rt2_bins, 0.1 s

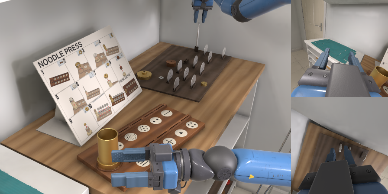R 406 -818 181, 7 -30 -95, -97 -23 0, 30. L 532 336 191, 96 26 0, 26 -96 0, 63. Base. Camera 384 842 670, 15 -85 -50, -98 -18 1

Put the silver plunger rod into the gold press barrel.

0 128 129 120 128 128 128 174 128 128 128 128 128 128 84 128 128 128
